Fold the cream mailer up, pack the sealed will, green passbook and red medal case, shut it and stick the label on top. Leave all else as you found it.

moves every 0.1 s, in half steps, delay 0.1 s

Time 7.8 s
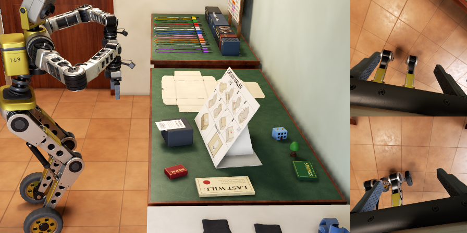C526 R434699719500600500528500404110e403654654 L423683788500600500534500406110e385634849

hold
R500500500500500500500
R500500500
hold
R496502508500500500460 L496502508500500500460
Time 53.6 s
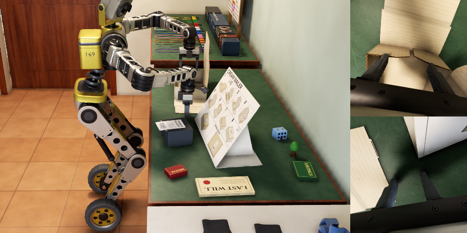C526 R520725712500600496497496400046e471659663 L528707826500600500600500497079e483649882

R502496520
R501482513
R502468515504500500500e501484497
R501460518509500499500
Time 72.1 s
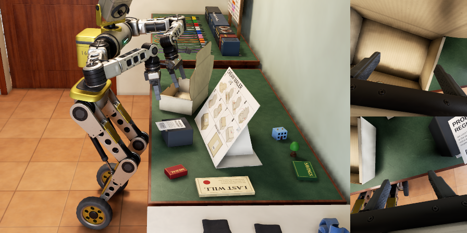C526 R482692694520598498491500400076e416649650 L511694739533594488464500407110e512639815

B500500425
B500500422
B500500420
B500500418
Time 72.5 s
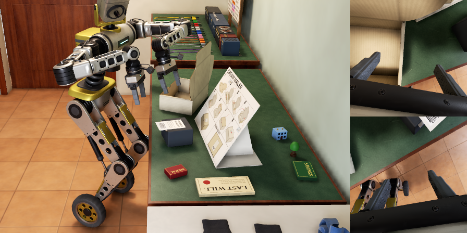C526 R460692681519598493469500405076e386649653 L499694718529594481444500417110e517639792

B500500415
B500500414
B500500413
B500500413
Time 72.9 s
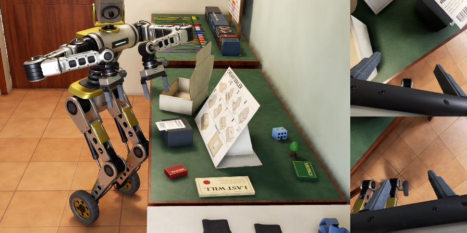C526 R433692673516598489446500416076e354649665 L480694699523594474425500434110e517639766

B500500414
B500500415
B500500416
B500500417
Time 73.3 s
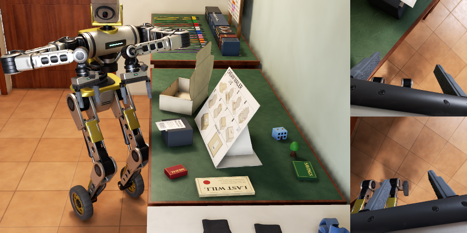C526 R405692672513598485426500433076e327649684 L457694685516594469410500456110e509639741

B500500419
B500500422
B500500426
B500500430
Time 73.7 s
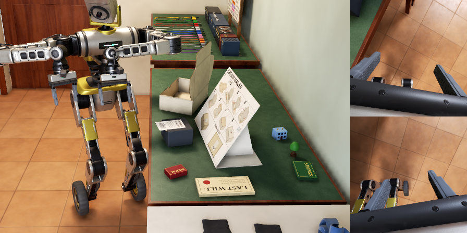C526 R380692678509598483413500452076e307649708 L434694678508594466403500478110e497639720

B500500434
B500500438
B500500442
B500500448
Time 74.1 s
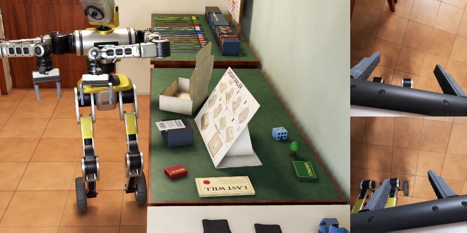C526 R362692686506598481405500469076e295649729 L414694677502594465400500496110e485639706

B500500454
R502500499 B500500459
B500500465
L501500502 B500500472
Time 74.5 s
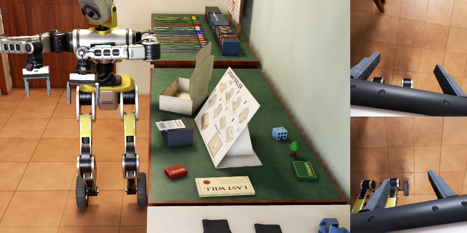C526 R350692693503598481402500481076e290649744 L401694678497594465400500509110e475639698

L503500501 B500500478
B500500484
R502500499 B500500491
B501500497
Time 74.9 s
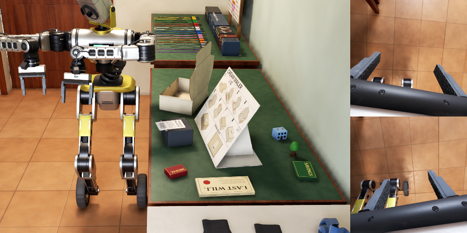C526 R346692697502598480401500486076e288649751 L396694679496594465401500514110e471639695

B505500500
B512500500
B519500500
B526500500
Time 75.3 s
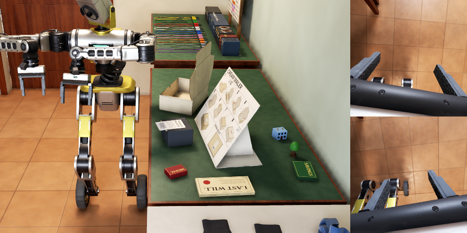C526 R346692692502598480401500486076e288649746 L396693674495594465401500514110e471639691

B533500500
B539500500
B545500500
B551500500
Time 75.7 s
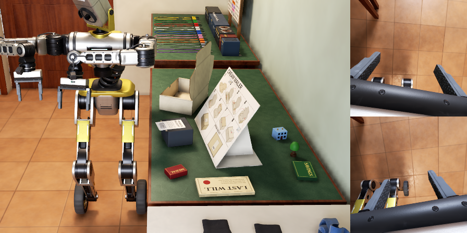C526 R346692676502598480401500486076e288649730 L396693658495594465401500514110e471639675

B556500500
B560500500
B563500500
B567500500
